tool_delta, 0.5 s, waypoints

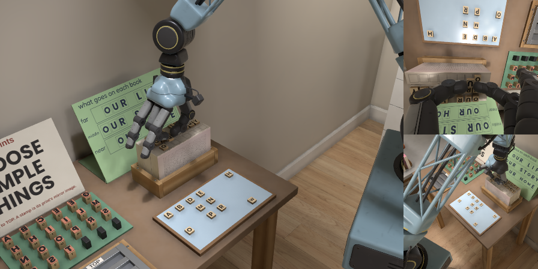R -100 671 993, -10 99 -10, -70 -14 -70, 10, tips 0 -18 158, 30 105 171, 0 15 160, -30 105 171. Camera 1608, -1 56 83, 100 2 0

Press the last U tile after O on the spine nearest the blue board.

R499498509500500500490t500502499i500500500m500497498r500500500
